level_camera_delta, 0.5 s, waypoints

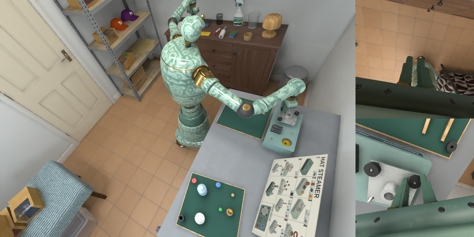R 501 966 644, 0 100 0, -3 0 100, 23. L -1 839 1732, -1 100 0, 85 1 -53, 11. Base. Camera 1072, -16 81 56, 98 19 0

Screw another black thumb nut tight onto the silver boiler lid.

R501500499500501500515 L500500500 B500500500
